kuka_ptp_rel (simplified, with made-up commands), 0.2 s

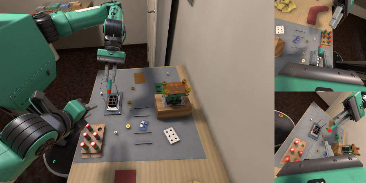R joints 81 57 -79 128 -73 50 -83, 453 -81 205, 2 75 -66, 55 55 64, 31. L joints 86 53 -80 124 106 -58 -7, 468 77 210, 0 -66 -75, -97 -19 17, 17. Torso joints 580. Base. Camera 707 -287 592, -21 63 -75, 97 24 -7

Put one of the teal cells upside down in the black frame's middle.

R: PTP_REL {A1 5.98, A2 -3.34, A3 -4.52, A4 3.84, A5 -7.27, A6 7.68, A7 10.96}
L: PTP_REL {A1 5.06, A2 -3.77, A3 -3.70, A4 2.14, A5 -4.40, A6 -8.65, A7 8.45}
L: GRIP(0.4)
SET_torso({t1 -2.2})
